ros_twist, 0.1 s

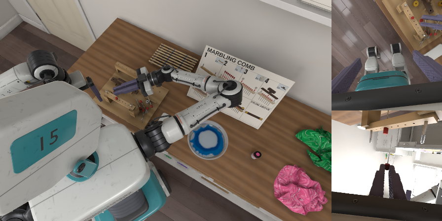R 373 -196 185, 27 94 -20, -96 28 1, 11. L 300 -53 313, 0 0 -100, 0 -100 0, 128. Base. Camera -125 -171 993, 34 -20 -92, -51 -86 0

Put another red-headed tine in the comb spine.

right_twist: {linear: {x: -0.006, y: 0.000, z: -0.025}, angular: {x: 0.03, y: 0.01, z: -0.01}}
right_gripper: {position: 0.008}
left_twist: {linear: {x: 0.000, y: 0.000, z: 0.000}, angular: {x: 0.00, y: 0.00, z: 0.00}}
left_gripper: {position: 0.128}
cmd_vel: {linear: {x: 0.000, y: 0.000}, angular: {z: 0.00}}
